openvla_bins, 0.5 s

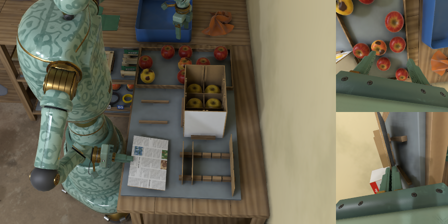R -155 194 1620, 98 14 11, -18 60 78, 3. L 69 -386 1886, 3 62 78, 44 -71 55, 76. Base. Camera 1454, -2 -62 -79

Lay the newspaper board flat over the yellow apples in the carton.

149 119 74 128 128 128 0 128 128 128 128 128 128 176 128 128 128
